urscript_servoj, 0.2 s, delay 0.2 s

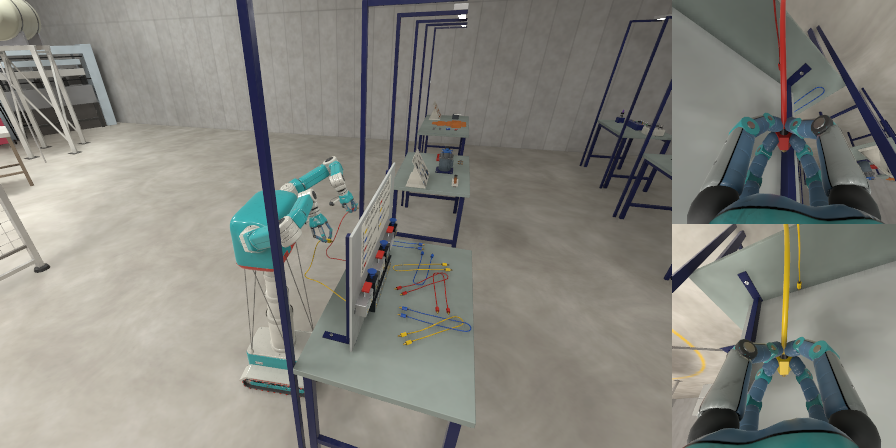R joints 112 60 -69 127 102 -101 73, 362 -176 419, 39 -18 -90, 89 34 32, 13, tips 0 -10 121, 9 0 121, 0 17 122, -17 0 122. L joints 103 64 -73 119 92 -99 65, 428 224 383, 34 22 -92, -93 23 -29, 13, tips 0 10 121, 10 0 121, 0 -17 122, -17 0 122. Torso joints 482. Base. Camera 678 -1464 1230, -17 86 -48, 98 19 -2
servoj([1.9563, 1.0449, -1.2019, 2.2242, 1.7726, -1.7670, 1.2731]) # right
rq_move(229) # right
set_thumb([0.000, -0.010, 0.121]) # right
set_index([0.009, 0.000, 0.121]) # right
set_middle([0.000, 0.017, 0.122]) # right
set_ring([-0.017, 0.000, 0.122]) # right
servoj([1.8052, 1.1099, -1.2761, 2.0836, 1.6130, -1.7304, 1.1371]) # left
rq_move(228) # left
set_thumb([0.000, 0.010, 0.121]) # left
set_index([0.010, 0.000, 0.121]) # left
set_middle([0.000, -0.017, 0.122]) # left
set_ring([-0.017, 0.000, 0.122]) # left
set_torso([0.482])
set_base([0.000, 0.000, 0.0000])

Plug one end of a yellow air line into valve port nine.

servoj([2.1394, 1.1843, -1.0608, 2.1199, 1.8926, -1.7761, 0.7410]) # right
rq_move(255) # right
set_thumb([0.000, 0.012, 0.106]) # right
set_index([-0.021, 0.000, 0.097]) # right
set_middle([0.000, -0.018, 0.096]) # right
set_ring([0.017, 0.000, 0.096]) # right
servoj([1.9638, 1.1882, -1.1130, 2.0499, 1.7299, -1.7749, 0.7272]) # left
rq_move(255) # left
set_thumb([0.000, -0.008, 0.109]) # left
set_index([-0.019, 0.000, 0.100]) # left
set_middle([0.000, 0.014, 0.101]) # left
set_ring([0.014, 0.000, 0.101]) # left
set_torso([0.481])
set_base([0.000, 0.000, 0.0001])
